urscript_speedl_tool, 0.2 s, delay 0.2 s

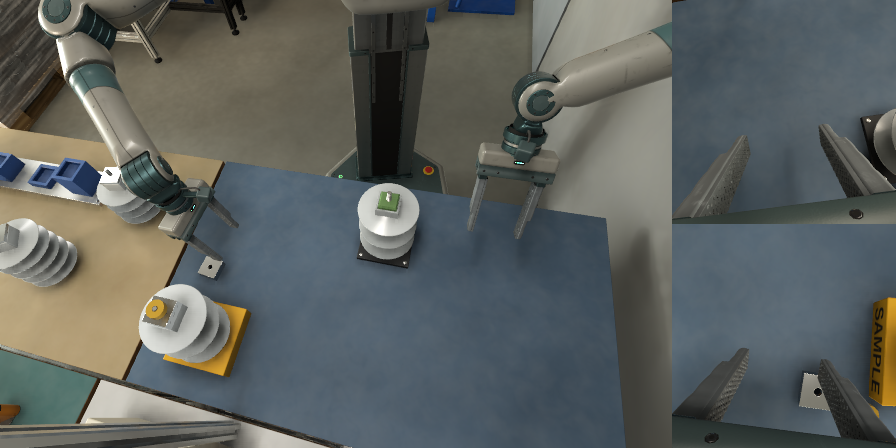R -349 784 383, 21 98 -6, -33 1 -94, 80. L 257 695 342, -12 87 -49, -97 0 24, 80. Camera 875, -9 88 46, 100 10 0

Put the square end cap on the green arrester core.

speedl(in_tool([-0.043, 0.054, 0.014, 0.00, 0.07, 0.00]), a=5) # right
rq_move(96) # right
speedl(in_tool([0.000, 0.000, 0.000, 0.00, 0.00, 0.00]), a=5) # left
rq_move(96) # left
